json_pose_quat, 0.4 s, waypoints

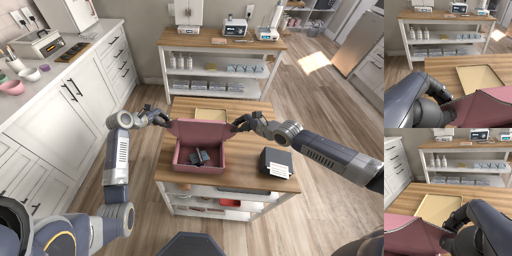R 569 -148 969, 8 63 -77, 99 -13 0, 0, tips 15 40 124, 23 53 125, 6 53 126, -10 42 56, -22 42 51. L 577 142 968, 6 -64 -77, -100 -9 0, 0, tips 15 -39 124, 24 -53 125, 7 -53 126, -10 -42 57, -22 -42 51. Base. Head 4 50. Camera 112 5 1510, 64 5 -77, 7 -100 0
{"right": {"position": [0.569, -0.148, 0.969], "rotation": [0.224, -0.707, -0.620, -0.255], "gripper": 0.000, "thumb": [0.015, 0.040, 0.124], "index": [0.023, 0.053, 0.125], "middle": [0.006, 0.053, 0.126], "ring": [-0.010, 0.042, 0.056], "little": [-0.022, 0.042, 0.051]}, "left": {"position": [0.577, 0.142, 0.968], "rotation": [0.229, 0.696, -0.633, 0.250], "gripper": 0.000, "thumb": [0.015, -0.039, 0.124], "index": [0.024, -0.053, 0.125], "middle": [0.007, -0.053, 0.126], "ring": [-0.010, -0.042, 0.057], "little": [-0.022, -0.042, 0.051]}, "base": [0.000, 0.000, 0.000], "head": [0.070, 0.871]}

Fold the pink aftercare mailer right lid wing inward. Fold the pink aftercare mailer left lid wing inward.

{"right": {"position": [0.554, -0.142, 0.968], "rotation": [0.174, -0.809, -0.481, -0.291], "thumb": [0.016, 0.055, 0.118], "index": [0.022, 0.048, 0.123], "middle": [0.006, 0.045, 0.122], "ring": [-0.011, 0.042, 0.057]}, "left": {"position": [0.561, 0.137, 0.967], "rotation": [0.177, 0.802, -0.493, 0.287], "thumb": [0.017, -0.053, 0.119], "index": [0.022, -0.048, 0.123], "middle": [0.005, -0.043, 0.121], "little": [-0.021, -0.042, 0.051]}, "head": [0.068, 0.872]}
